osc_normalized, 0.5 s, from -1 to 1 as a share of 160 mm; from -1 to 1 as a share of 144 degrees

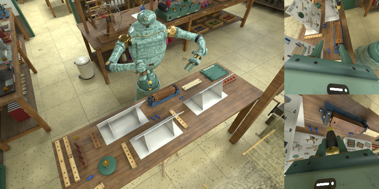R 508 -141 244, 27 30 -92, -74 67 0, 33. L 464 243 272, 29 -80 -53, -92 -9 -37, 52. Base. Camera 1501 -458 1279, -65 16 -74, 30 95 -6

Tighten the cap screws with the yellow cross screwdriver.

[-0.012, 0.003, -0.010, 0.002, 0.003, 0.003, 0.73, 0.000, 0.000, 0.000, 0.000, 0.000, 0.000, 0.05, 0.000, 0.000, 0.000]
